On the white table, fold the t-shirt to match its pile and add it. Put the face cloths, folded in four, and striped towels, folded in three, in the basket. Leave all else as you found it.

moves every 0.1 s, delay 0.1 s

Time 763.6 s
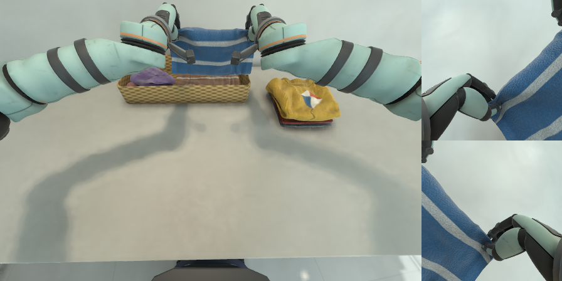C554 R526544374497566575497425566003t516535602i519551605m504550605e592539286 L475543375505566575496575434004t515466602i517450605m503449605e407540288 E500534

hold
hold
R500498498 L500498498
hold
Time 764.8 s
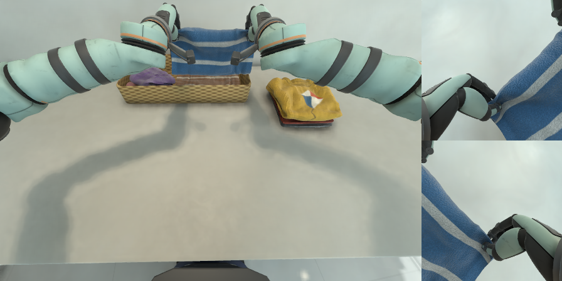C554 R526544374497566575497425566003t516535602i519551605m504550605e592539286 L475543375505566575496575434004t515466602i517450605m503449605e407540288 E500534

hold
hold
hold
hold
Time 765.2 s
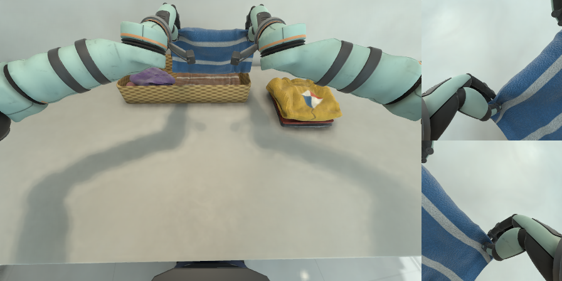C554 R526544374497566575497425566003t516535602i519551605m504550605e592539286 L475543375505566575496575434004t515466602i517450605m503449605e407540288 E500534

hold
hold
hold
hold
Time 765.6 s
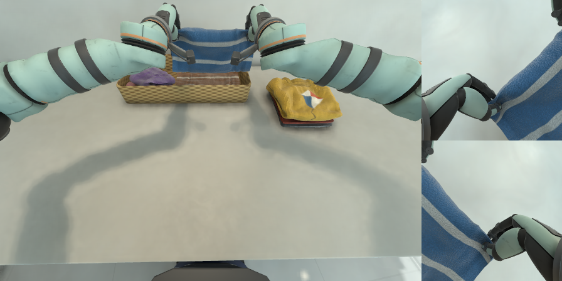C554 R526544374497566575497425566003t516535602i519551605m504550605e592539286 L475543375505566575496575434004t515466602i517450605m503449605e407540288 E500534

hold
hold
hold
hold
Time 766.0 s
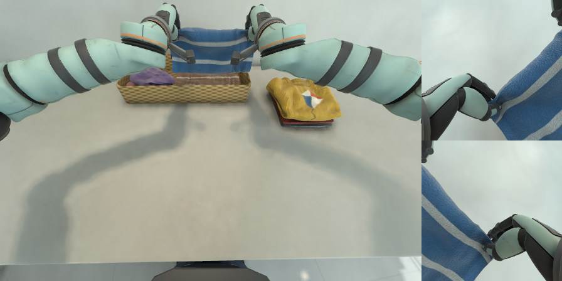C554 R526544374497566575497425566003t516535602i519551605m504550605e592539286 L475543375505566575496575434004t515466602i517450605m503449605e407540288 E500534

hold
hold
hold
hold
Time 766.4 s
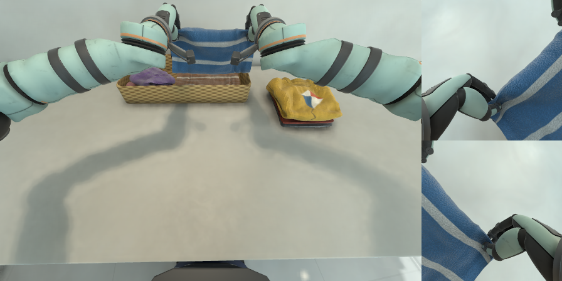C554 R526544374497566575497425566003t516535602i519551605m504550605e592539286 L475543375505566575496575434004t515466602i517450605m503449605e407540288 E500534

hold
hold
hold
hold
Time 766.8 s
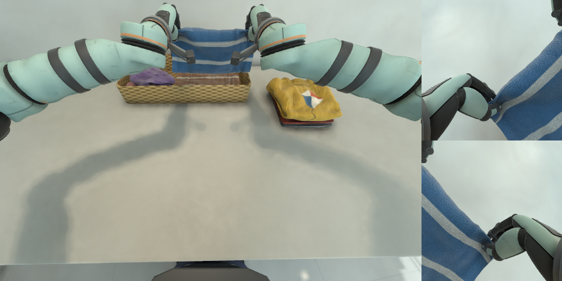C554 R526544374497566575497425566003t516535602i519551605m504550605e592539286 L475543375505566575496575434004t515466602i517450605m503449605e407540288 E500534

hold
hold
hold
R499498502 L499498502
R498498507 L498498506
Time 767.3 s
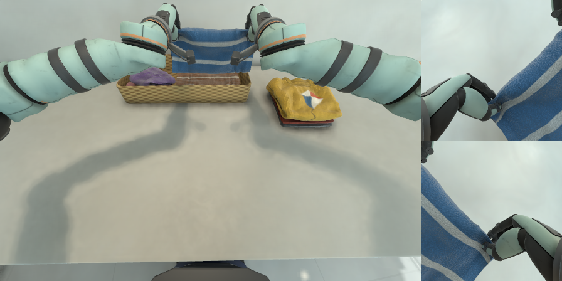C554 R526544374497566575497425566003t516535602i519551605m504550605e592539286 L475543375505566575496575434004t515466602i517450605m503449605e407540288 E500534

R496499512501500500500 L496499511501499500500
R495499516502500500500 L495499516502499500500
R495498519502500500500 L495499519502499500500
R495498521502501500500 L495498521502499500500
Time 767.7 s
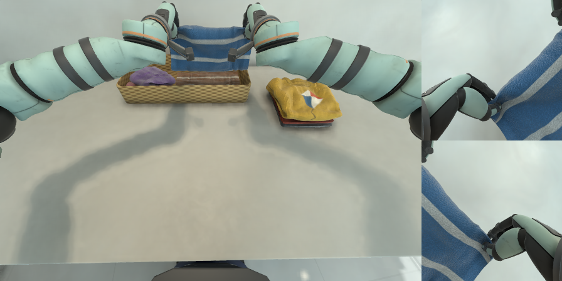C554 R524544381497565576497424565003t516535602i519551605m504550605e586540289 L473544381505565576496576435004t515466602i517450605m503449605e410541289 E500534

R496498521502501501500 L496498521503499500500
R497498521503500501500e481500507 L498498521
R498499522 L498499521502500500500e517500506
R499500522502500500500 L499501522503500500500e520501507
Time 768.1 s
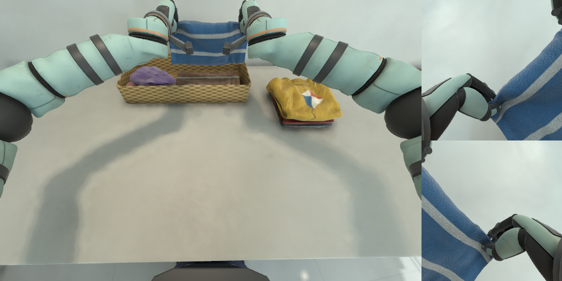C554 R523544391497562578498422562003t516535602i519551605m504550605e579539291 L472544391504563578497578437004t515466602i517450605m503449605e416541291 E500534

R500503522503500500500 L500504523503499500500e523505507
R501507523503500500500 L500507523503500499500e525507507
R501510521503500500500 L500510521503500500500
R500511517503500500500 L500511517503500500500
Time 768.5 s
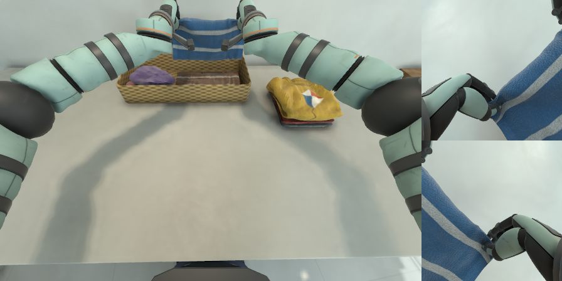C554 R522546402497560580498420560003t516535602i519551605m504550605e569542294 L472547402504560580497580440004t515466602i517450605m503449605e425543294 E500534

R500514513 L500514512
R500516509 L500515509
R501517506 L500517506
R501516503 L500517503
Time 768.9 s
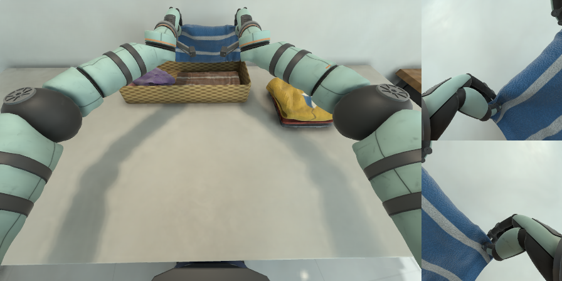C554 R522554409497558581498419558003t516535602i519551605m504550605e562547295 L472554409504558581497581442004t515466602i517450605m503449605e432548295 E500534

R501513501 L500513501
R500508499 L500508499
R500503497 L499503498
hold
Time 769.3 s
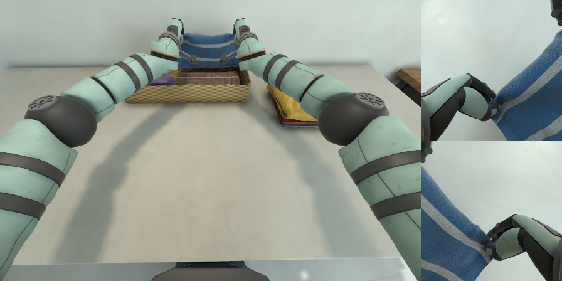C554 R523560410497558581498419558003t516535602i519551605m504550605e559549295 L472560410504558581497581442004t515466602i517450605m503449605e434550295 E500534

hold
R501498497
hold
hold
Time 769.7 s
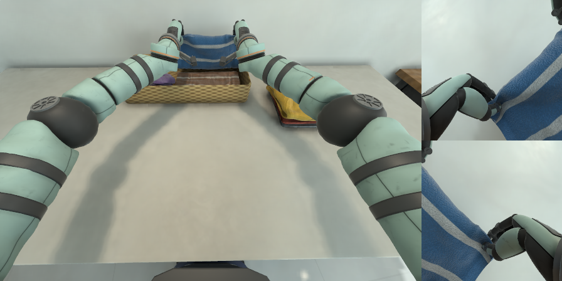C554 R522560410497558581498419558003t516535602i519551605m504550605e559549295 L472560410504558581497581442004t515466602i517450605m503449605e434550295 E500534

R501497496 L500497496
L500497495
R501497496
hold
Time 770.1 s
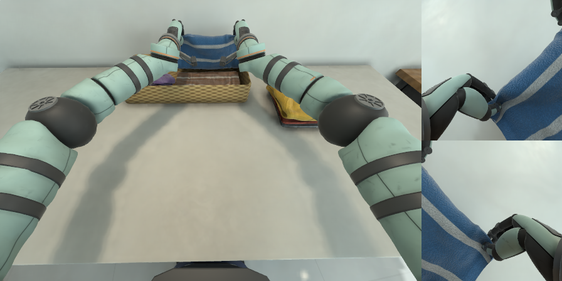C554 R523560410497558581498419558003t516535602i519551605m504550605e560549295 L472560410504558581497581442004t515466602i517450605m503449605e433551295 E500534

hold
hold
hold
hold
hold
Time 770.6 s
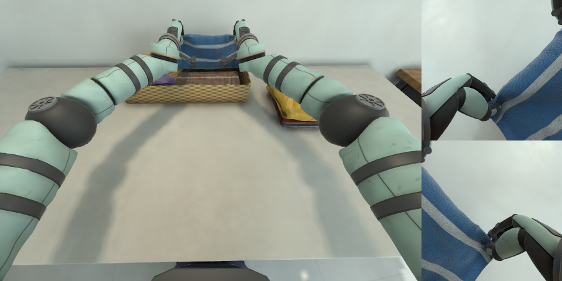C554 R523560410497558581498419558003t516535602i519551605m504550605e560549295 L472560410504558581497581442004t515466602i517450605m503449605e433550295 E500534

hold
R500501497 L500500497
R500504496 L500504497
R500507495499500500500 L499507496499499500500
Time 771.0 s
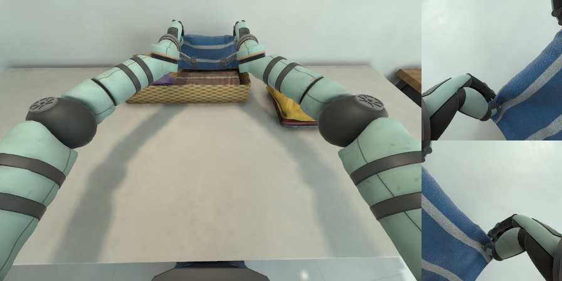C554 R523561410497558581498419558003t516535602i519551605m504550605e560550295 L472561410504558581497581442004t515466602i517450605m503449605e434551295 E500534

R500509494498500500500 L499508495498499500500
R500509493497500500500 L500508493496500500500
R500508492495500500500 L500508492495500500500
R500506491494500500500 L499507491494500500500
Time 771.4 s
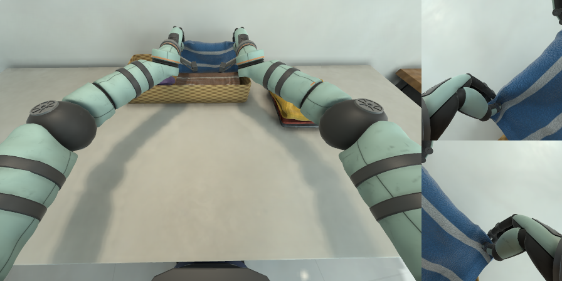C554 R522566408497562579498421562003t516535602i519551605m504550605e561552294 L472565408503562578498578438004t515466602i517450605m503449605e432552294 E500534

R500505490494500500500 L500506490493500501500
R500504490493500500500 L500504490493500501500e498494500
R500504490493500500500 L500503491494500500500e498493500
R500503491493500500500e501493501 L500503491494500500500
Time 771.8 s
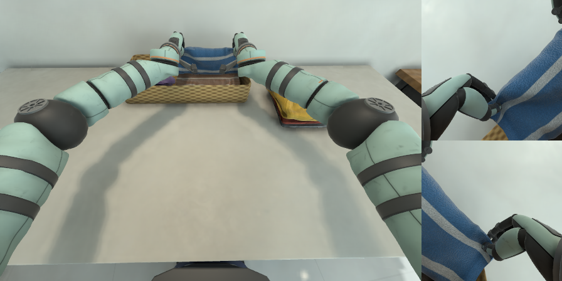C554 R522569405497569572498428569003t516535602i519551605m504550605e565551294 L472569405503569572497572431004t515467602i517450605m503449604e429551294 E500534

R501503492493500500500 L500503492493500500500
R500502492493500499500 L500502492493500500500
R500502492493500499500 L500502492493500500500t500487495
R501502492493500500500 L500502492493500501500
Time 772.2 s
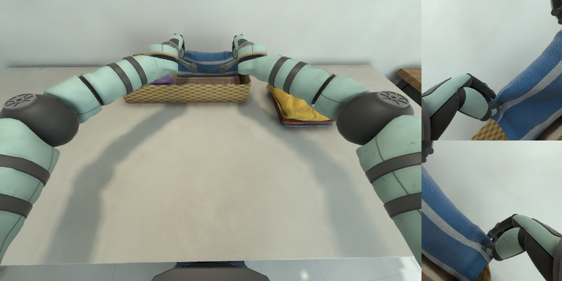C554 R522571401498576564497436576003t516534602i519550605m504549605e567548294 L472571402503576565497565424005t515467603i517450605m503449604e427548294 E500534

R500502492493500500500t499513495 L500502493493500501500
R500502493494500500500 L500502493493500500500i500511496
R500502493494500500500m500494497 L500502493493500500500
R500502493493500500500 L500502492493500500500
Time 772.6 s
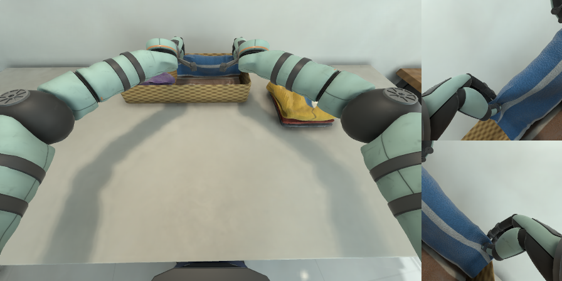C554 R522573399498582557497443582003t516534603i519550605m504549605e568546294 L472573399502583556497556417005t515467603i517450605m503450604e426546294 E500534

R500502493493500500500 L500502492493500500500
R500502493493500499500 L500503493493500500500m500505498
R501503493493500499500 L499503493494500501500
R500503493493500500500 L500503493494500501500
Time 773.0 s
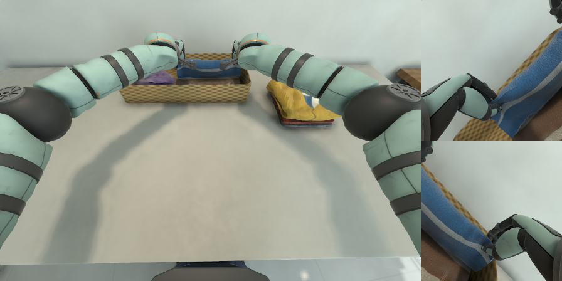C554 R522576396499589546497454589003t516534603i518550605m503549605e568544294 L472575396502589546496546411004t515468603i517451605m503450604e426545294 E500534

R500503493493500500500 L500502493493500500500
R500503493493500500500 L500502493493500500500
R500502492494500500500 L500503493493500500500m501505499
R500502492494500500500 L500503493493500500500
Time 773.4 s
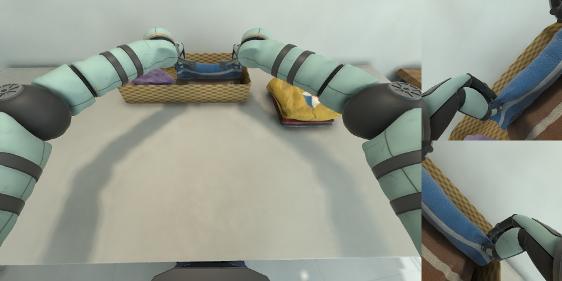C554 R522578393499593537497463593003t516533603i518550605m503549605e568544294 L472578394501593537496537407004t515468603i517451605m503451604e426544294 E500534

R500503493493500499500 L500503493493500500500t500485494
R500504493493500499500 L500503493493500500500
R500504493493500500500 L500504493493500501500m500505498
R500503492493500500500 L500504493494500501500
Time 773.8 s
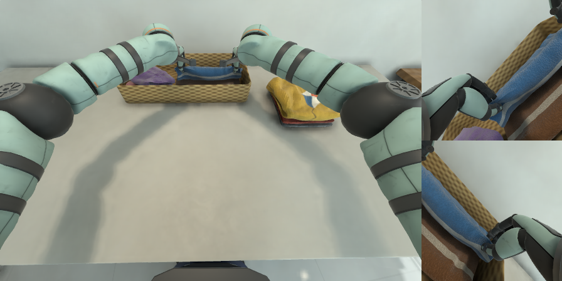C554 R522580391499596527497473596003t516533603i518549605m503548604e566543294 L472580391501596527496527404004t515468603i517451604m503451604e428543294 E500534

R501503492494500500500 L500504492494500500500
R501504492494500500500 L500504492493500500500
R500504492493500499500e490499501 L500504492493500500500e510499501
R500504493494500499500 L500504493494500501500
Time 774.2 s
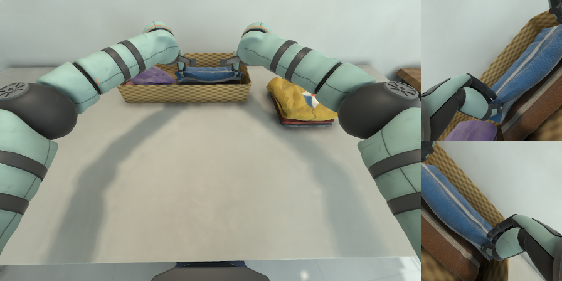C554 R522583388499598518497482598003t516533603i518549605m503548604e565544294 L472583389501598518496518402004t515468603i517451604m503452604e429544295 E500534

R500503494495500500500 L500502493495500500500
R500503494496500500500 L500501494496500500500
R500501495497500500500 L500501496497500500500
hold
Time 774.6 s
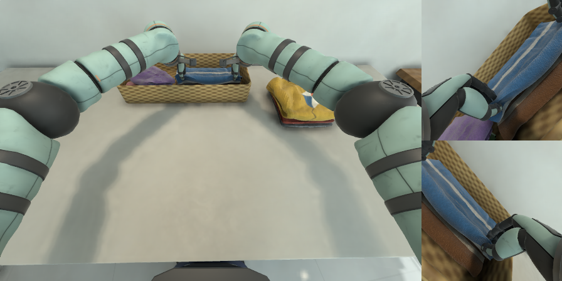C554 R522585386500599511497489599003t516533603i518549605m503548604e563543295 L472585387500599510496510401004t515468604i517452604m503452604e431543295 E500534

R501498497
hold
hold
hold
L499498497
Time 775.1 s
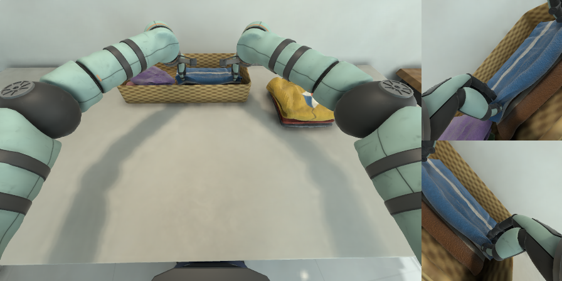C554 R522585386500599510497490599003t516533603i518549605m503548604e564543295 L472585387500599510496510401004t515468604i517452604m503452604e431543295 E500534

R500498497
R500498496t499510496i499491497m500497499 L500498496t499488496i500507498m500503500
R501498496t498501499i499498499m500501500 L500497495t498499500i501500500m500498501
R500497496t497492501i499505500m500506501 L500497495t498506501i501495501m500494501
